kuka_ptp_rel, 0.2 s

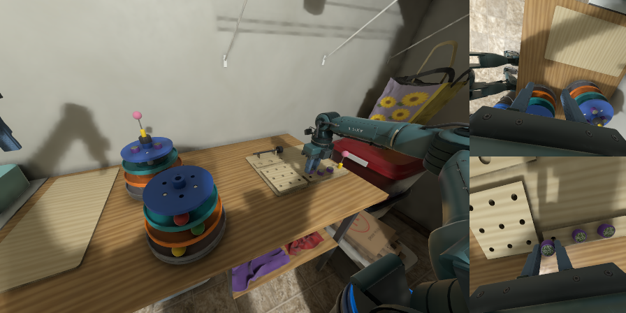R joints 104 68 -114 70 -81 81 -1, 483 -523 66, 2 1 -100, 3 -100 -1, 27. L joints 133 43 -109 84 -60 105 130, 461 252 331, 0 -1 -100, 100 0 0, 54. Torso joints 274. Base. Camera 112 -33 463, 78 -31 -54, -37 -93 0

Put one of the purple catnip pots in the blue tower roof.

R: PTP_REL {A1 2.28, A2 -0.45, A3 1.28, A4 6.68, A5 -1.00, A6 3.00, A7 4.73}
R: GRIP(23.7)
L: PTP_REL {A1 0.00, A2 -0.05, A3 0.00, A4 -0.02, A5 0.01, A6 0.01, A7 0.02}
